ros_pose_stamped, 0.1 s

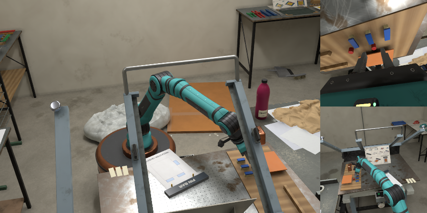R 1018 -64 71, 25 35 -90, -82 57 0, 40. Base. Camera 1736 -1172 1090, -67 55 -49, 66 75 -6
pose: {position: {x: 1.0180, y: -0.0640, z: 0.0706}, orientation: {x: -0.451, y: 0.865, z: 0.101, w: 0.195}}
gripper: {position: 0.0400}
base: {forward: 0.0000, left: 0.0000, turn_left: 0.000}

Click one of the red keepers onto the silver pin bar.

pose: {position: {x: 1.0226, y: -0.0559, z: 0.0517}, orientation: {x: -0.451, y: 0.865, z: 0.101, w: 0.195}}
